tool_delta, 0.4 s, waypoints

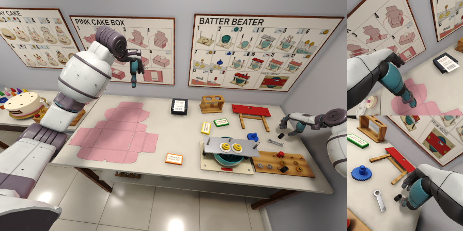R 699 664 500, 1 100 0, -15 0 99, 34, tips 21 31 153, 33 85 155, 9 85 154. L -199 400 665, 0 100 0, -12 0 -99, 119, tips 21 13 152, 30 -130 154, 6 -130 154. Base. Camera 748, 0 73 68, 100 0 0

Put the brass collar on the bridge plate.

R500500491500500500501t500500500i500501499m500500500 L500500500 B500500500
